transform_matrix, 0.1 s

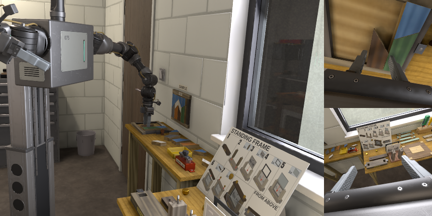R 349 -509 481, 75 44 -50, 54 -84 7, 110. L 294 583 39, 0 0 -100, 62 -79 0, 53. Base. Camera 871 -1220 558, -25 94 -21, 96 27 5
right matrix: 0.387 0.542 0.746 0.349 0.318 -0.838 0.444 -0.509 0.865 0.065 -0.497 0.481; gripper: 0.110
left matrix: 0.787 0.617 -0.005 0.294 0.617 -0.787 -0.005 0.583 -0.007 0.001 -1.000 0.039; gripper: 0.053
base: 0.000 0.000 0.000

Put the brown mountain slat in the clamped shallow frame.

left matrix: 0.787 0.617 -0.006 0.294 0.617 -0.787 -0.004 0.583 -0.007 0.000 -1.000 0.043; gripper: 0.059
